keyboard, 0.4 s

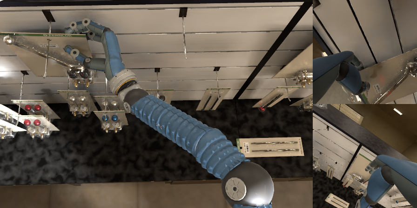R 658 787 243, 0 100 0, -3 0 100, 154, tips 26 -17 196, 37 167 199, 7 168 200, -22 168 194. L -270 927 521, -95 9 29, -27 13 -95, 16, tips 27 -53 198, 37 -95 199, 7 -96 199, -22 -96 194. Camera 2257, 1 95 31, 100 -1 0

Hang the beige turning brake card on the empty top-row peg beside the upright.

L> a4 x13 thumb 0 -7 0 index 0 3 0 middle 0 6 0 ring 0 -2 0
